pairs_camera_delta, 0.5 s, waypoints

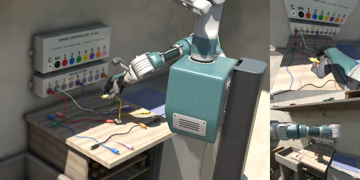R -114 36 1802, -46 87 18, -38 -37 85, 1, tips 18 36 106, 18 58 107, 7 45 63, -10 43 55, -22 42 50. Base. Camera 864, 9 -92 -38

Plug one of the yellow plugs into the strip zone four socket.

position x=+34 y=-67 z=+101 rotation rx=-2.3 ry=+25.7 rz=+11.9 grip=+1 thumb thumb_x=+2 thumb_y=+16 thumb_z=-10 index index_x=+3 index_y=-16 index_z=-10 middle middle_x=+0 middle_y=+0 middle_z=-1 ring ring_x=+0 ring_y=+0 ring_z=+1 little little_x=+1 little_y=+0 little_z=+0 | base forward=+1 left=+0 turn_left=+0.0
